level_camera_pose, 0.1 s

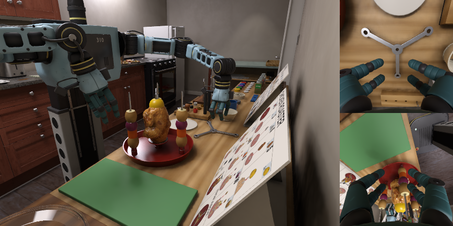R -192 200 555, 23 96 17, -61 1 79, 48, tips 18 -32 131, 19 32 132, -19 32 131, -19 -32 131. L 213 320 816, -2 100 1, 51 0 86, 43, tips 19 29 114, 19 -31 117, -19 -31 117, -19 31 116. Base. Camera 1197, -1 34 94, 100 2 0
R452550389523596517439501579048t500500500i500500500m500500500r500500500 L553580454498600501551500586043t500500500i500500500m500500500r500500500 B500500500

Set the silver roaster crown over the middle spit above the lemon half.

R449545382515598509449500586048r500499500 L558588452500600501549499587029t500492495i500508492m500508492r500491493
